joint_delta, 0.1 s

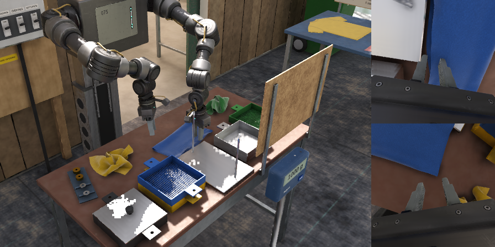R joints 85 10 -115 111 -69 -24 147, 445 -93 94, 19 0 -98, 66 -74 13, 37. L joints 81 2 -120 67 -58 2 65, 555 79 31, 1 0 -100, -100 5 -1, 24. Torso joints 827. Base. Camera 1514 -995 1049, -58 60 -55, 72 70 1

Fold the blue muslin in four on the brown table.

R491476500493495485560498 L518500490517502516446503 B500500500
